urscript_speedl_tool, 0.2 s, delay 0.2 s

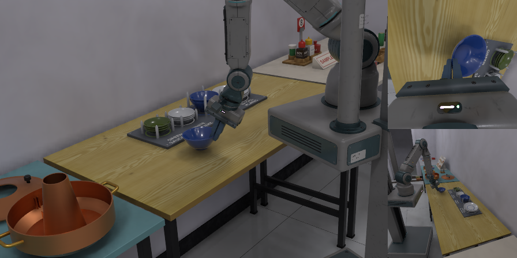R 20 616 1419, -38 90 20, -80 -43 42, 3. Base. Camera 679, -3 38 92, 100 8 0

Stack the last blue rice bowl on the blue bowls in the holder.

speedl(in_tool([-0.001, 0.004, -0.013, 0.00, 0.00, 0.00]), a=5)
rq_move(255)
set_base([0.000, 0.000, 0.00])
